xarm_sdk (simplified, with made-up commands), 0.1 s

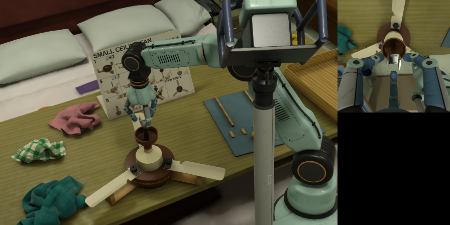R 393 379 282, 0 0 -100, -56 -83 1, 49, tips 0 -33 146, 28 16 146, -28 16 146. Base. Camera -707 728 1290, 70 -28 -65, -42 -91 -6
arm.set_servo_cartesian([392.8, 378.6, 282.3, 179.6, 0.1, -34.0])
arm.set_gripper_position(292)
arm.move_thumb(0.0, -32.8, 146.2)
arm.move_index(28.1, 16.3, 146.3)
arm.move_middle(-27.7, 15.9, 146.1)
base.move(0.0, 0.0, 0.0)

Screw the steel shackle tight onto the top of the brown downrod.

arm.set_servo_cartesian([394.9, 378.5, 282.5, 179.6, 0.1, -30.5])
arm.set_gripper_position(291)
arm.move_thumb(0.0, -32.6, 146.1)
arm.move_index(27.8, 16.2, 146.2)
arm.move_middle(-28.0, 16.2, 146.2)
base.move(0.1, 0.0, 0.0)
